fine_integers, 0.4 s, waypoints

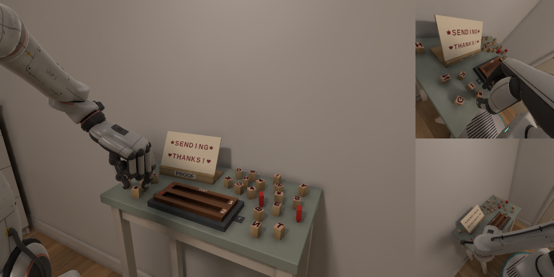R 385 269 868, 0 0 -100, 70 -71 0, 17, tips 21 40 176, 22 94 178, 9 62 105, -14 57 93, -30 56 85. Base. Camera 115 -397 1238, 60 73 -33, 77 -64 -3
38507,26856,86792,29036,11956,2,1672,2147,3985,17637,2167,9418,17763,882,6155,10509,-1407,5673,9302,-3028,5552,8457,0,0,0

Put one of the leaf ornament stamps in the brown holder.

38463,26862,85722,29039,11957,-2,100,2150,5120,17637,2205,8344,17771,855,6169,10618,-1410,5739,9394,-3000,5559,8547,5,-3,0
